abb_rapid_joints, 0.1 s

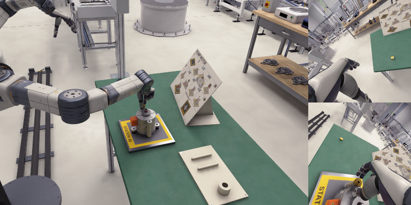R joints 101 73 -105 79 118 -56 -42, 579 -457 996, 0 0 -100, 78 63 0, 31, tips 15 24 124, 24 71 126, 6 70 125, -10 40 66, -22 39 59. L joints 116 34 -79 110 83 -97 74, 495 86 1226, 0 0 -100, -100 0 0, 96, tips 15 12 123, 21 -106 124, 4 -106 125, -13 -107 122, -28 -104 102. Torso joints 694. Camera -127 -1220 1714, 60 58 -56, 71 -70 4
T_ROB_R: MoveAbsJ [101.0,72.9,-105.3,78.7,117.9,-56.1,-41.7], vmax, fine, tool0;
T_ROB_R: g_MoveTo 31.5;
T_ROB_R: Set_thumb [15.0,23.9,124.1];
T_ROB_R: Set_index [23.8,70.6,125.6];
T_ROB_R: Set_middle [6.2,70.2,125.0];
T_ROB_R: Set_ring [-9.9,40.0,65.8];
T_ROB_R: Set_little [-21.6,39.5,59.3];
T_ROB_L: MoveAbsJ [116.3,34.4,-79.2,109.8,83.2,-97.3,74.3], vmax, fine, tool0;
T_ROB_L: g_MoveTo 96.0;
T_ROB_L: Set_thumb [15.1,12.0,123.1];
T_ROB_L: Set_index [21.1,-105.7,124.2];
T_ROB_L: Set_middle [4.0,-106.2,125.3];
T_ROB_L: Set_ring [-12.5,-106.9,121.5];
T_ROB_L: Set_little [-28.1,-104.4,102.2];
Set_torso [693.6];

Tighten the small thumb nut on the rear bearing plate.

T_ROB_R: MoveAbsJ [100.8,72.9,-105.3,78.7,117.9,-55.9,-41.8], vmax, fine, tool0;
T_ROB_R: g_MoveTo 16.5;
T_ROB_R: Set_thumb [15.0,30.0,124.2];
T_ROB_R: Set_index [23.7,64.8,125.6];
T_ROB_R: Set_middle [6.2,62.0,125.0];
T_ROB_R: Set_ring [-9.9,40.0,65.7];
T_ROB_R: Set_little [-21.1,39.5,59.5];
